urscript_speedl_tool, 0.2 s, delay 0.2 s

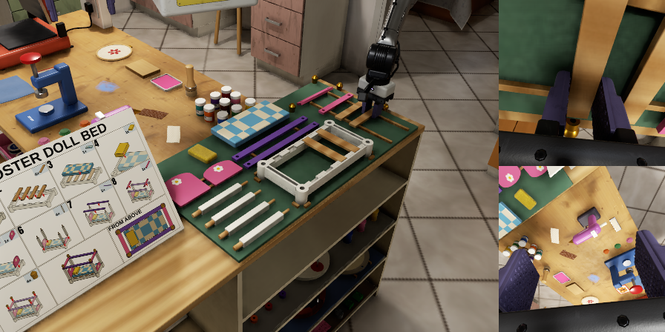R -314 341 900, 0 100 0, -94 0 -35, 94. L 378 785 1251, 0 100 0, -70 0 71, 25. Base. Camera 817, 0 63 78, 100 -1 0

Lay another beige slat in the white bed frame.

speedl(in_tool([0.000, 0.000, 0.000, 0.00, 0.00, 0.00]), a=5) # right
rq_move(0) # right
speedl(in_tool([0.004, 0.000, -0.037, 0.00, 0.00, 0.00]), a=5) # left
rq_move(255) # left
set_base([0.000, 0.000, 0.00])
